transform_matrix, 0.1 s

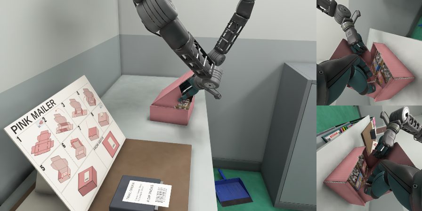R 11 -227 926, 64 30 -70, -34 93 9, 0, tips 15 32 124, 21 45 123, 5 46 125, -12 64 121. L -75 -63 932, 64 31 -71, -51 86 -9, 26, tips 15 -23 125, 21 -64 126, 3 -64 125, -12 -65 122. Base. Camera -695 817 1358, 60 -69 -40, -75 -66 1
right matrix: -0.686 -0.344 0.641 0.011 -0.185 0.935 0.304 -0.227 -0.704 0.090 -0.705 0.926; gripper: 0.000; thumb: 0.015 0.032 0.124; index: 0.021 0.045 0.123; middle: 0.005 0.046 0.125; ring: -0.012 0.064 0.121
left matrix: -0.580 -0.509 0.636 -0.075 -0.415 0.857 0.306 -0.063 -0.700 -0.086 -0.708 0.932; gripper: 0.026; thumb: 0.015 -0.023 0.125; index: 0.021 -0.064 0.126; middle: 0.003 -0.064 0.125; ring: -0.012 -0.065 0.122
base: 0.000 0.000 0.000

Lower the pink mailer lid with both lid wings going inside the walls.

right matrix: -0.689 -0.343 0.639 0.011 -0.183 0.935 0.304 -0.227 -0.702 0.092 -0.707 0.926; thumb: 0.018 0.050 0.118; index: 0.020 0.038 0.120; middle: 0.005 0.040 0.122; ring: -0.012 0.065 0.121
left matrix: -0.605 -0.478 0.637 -0.099 -0.373 0.877 0.303 -0.064 -0.703 -0.054 -0.709 0.955; gripper: 0.021; thumb: 0.015 -0.029 0.124
